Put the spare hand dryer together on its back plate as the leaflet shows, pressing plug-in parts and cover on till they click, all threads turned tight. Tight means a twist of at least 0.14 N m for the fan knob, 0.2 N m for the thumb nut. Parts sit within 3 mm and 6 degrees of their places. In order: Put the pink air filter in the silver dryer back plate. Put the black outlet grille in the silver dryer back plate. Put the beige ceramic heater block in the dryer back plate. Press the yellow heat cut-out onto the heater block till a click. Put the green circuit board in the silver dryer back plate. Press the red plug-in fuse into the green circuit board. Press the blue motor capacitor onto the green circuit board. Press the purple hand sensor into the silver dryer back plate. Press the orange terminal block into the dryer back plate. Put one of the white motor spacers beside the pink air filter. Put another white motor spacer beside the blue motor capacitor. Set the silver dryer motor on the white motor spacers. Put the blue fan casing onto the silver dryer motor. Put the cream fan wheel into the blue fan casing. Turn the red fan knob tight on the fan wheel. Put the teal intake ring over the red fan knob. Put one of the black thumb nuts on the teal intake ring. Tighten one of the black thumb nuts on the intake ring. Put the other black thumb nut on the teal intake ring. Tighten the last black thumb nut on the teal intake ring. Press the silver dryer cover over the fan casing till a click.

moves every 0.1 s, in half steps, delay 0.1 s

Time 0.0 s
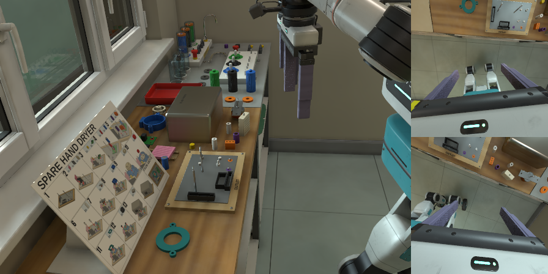C529 R553622554500600500497500600128e616571591 L541601462499600500497500600128e561546390

hold
B500500498
B500500491
B500500483
B500500474
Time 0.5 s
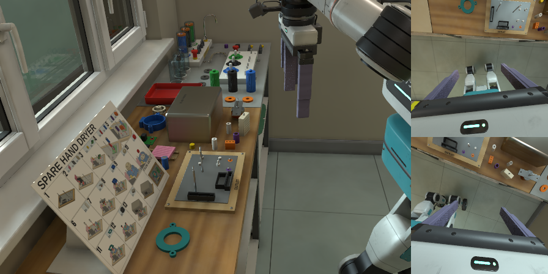C529 R556622556500600500500500600128e620571591 L541601464499600500500500600128e559546392

R502500501 B500500466
B500500458
L501500503 B500500451
B500500444
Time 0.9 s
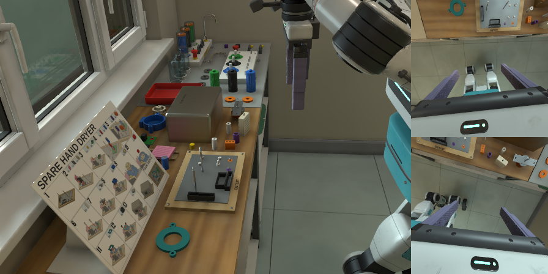C529 R569622565500600500512500599128e637572592 L543601476500600500512500599128e552546402

R502500501 B500500438
B500500433
B500500429
B500500425
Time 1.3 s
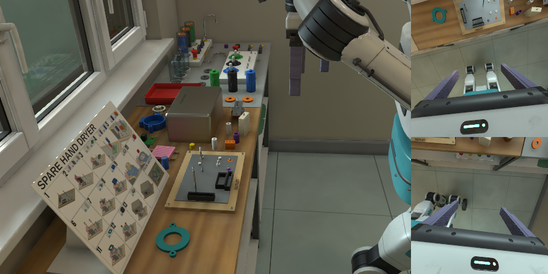C529 R593622576500600500532500595128e665572589 L549601494500600500532500595128e543546420

R502500501 B500500422
B500500420
B500500419
B500500419
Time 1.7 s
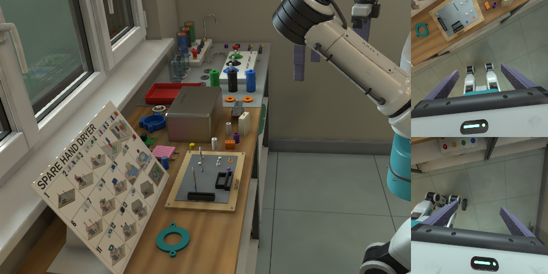C529 R623622583500600500554500584128e696573577 L561601514500600500554500584128e537546444

B500500420
B500500422
B500500425
R500500500 L500500500 B500500429
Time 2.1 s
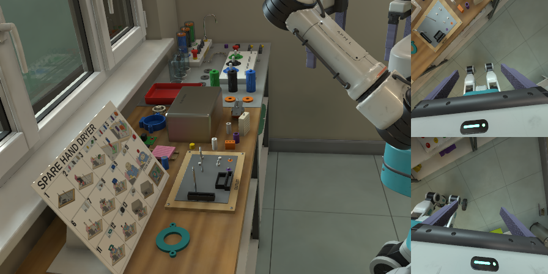C529 R654622582500600500573500569128e723573559 L577601530500600500573500569128e537546467

B500500434
B500500439
B500500445
B500500451
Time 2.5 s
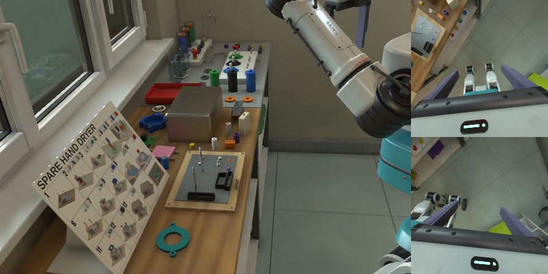C529 R677622576500600500584500554128e741573540 L592601539500600500584500554128e541546486

B500500458
R497500501 B500500466
L498500499 B500500475
B500500483
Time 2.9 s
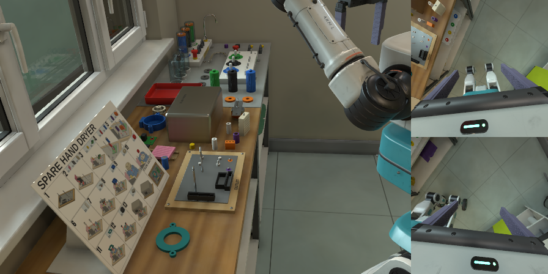C529 R690622570500600500590500544128e749572528 L601601543500600500590500544128e544546496

B500500491
B503500498
B511500501
B522500501
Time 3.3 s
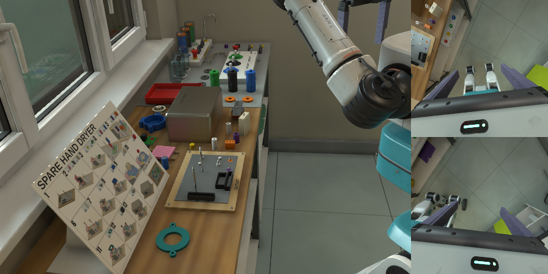C529 R691622571500600500590500543128e750572528 L602601545500600501590500543128e544546498

B533500500
R498502504 B543500500
B551500501
B557500501
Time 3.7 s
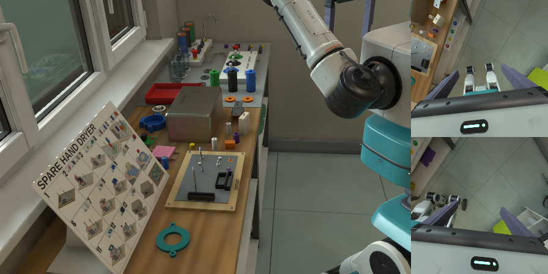C529 R683622587500600500590500543128e742572544 L594601561500600501590500543128e536546514

B562500501
B565500501
B565500501
B564500501
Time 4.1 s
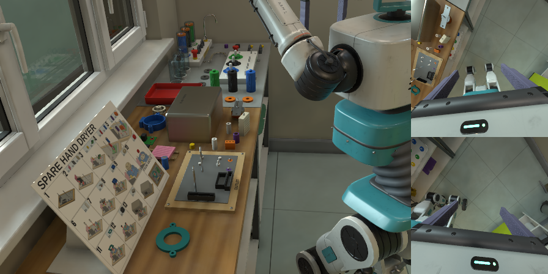C529 R672622610500600500590500543128e733572564 L583601584500600501590500543128e527546533

B562500501
B557500501
B550500501
B542500501
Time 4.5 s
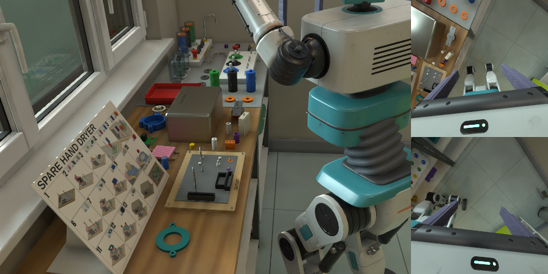C529 R659622637500600500590500544128e718572593 L570601610500600500590500544128e513546562

B533500500
B523500500
B512500500
B503500502
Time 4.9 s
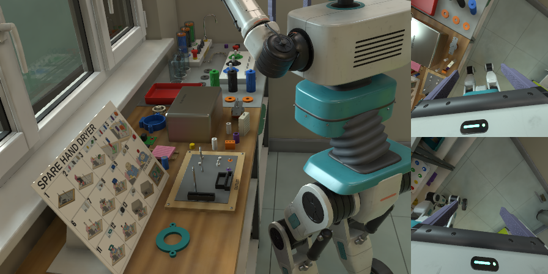C529 R654622647500600500590500544128e713571603 L565601620500600500590500544128e508546572

B499500507
B499500514
L497500501 B500500521
R497500501 B500500529
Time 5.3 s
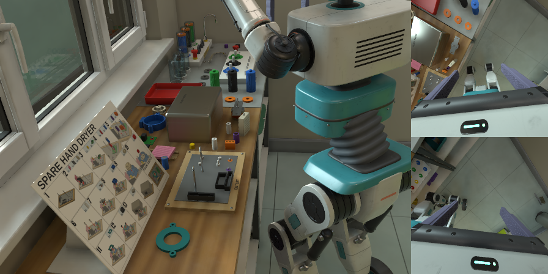C529 R650622648500600500588500547128e710572608 L562601618500600500588500547128e506546568

L498500499 B501500536
B501500542
B500500548
B500500554
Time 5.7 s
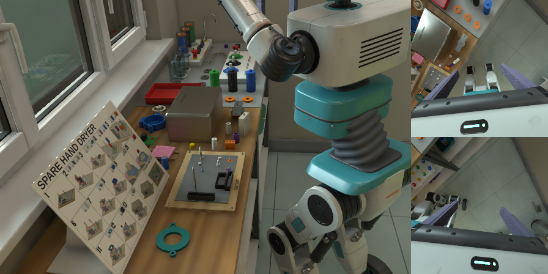C529 R634622654500600500581500558128e700571621 L551601613500600500581500558128e502546556

R498500499 B500500560
R497500501 L498500499 B500500565
B500500569
B500500572
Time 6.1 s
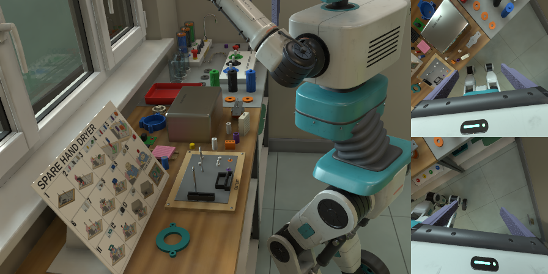C529 R609622659500600500568500573128e680571640 L536601602500600500568500573128e499546537

B500500576
B500500579
B500500581
B500500581
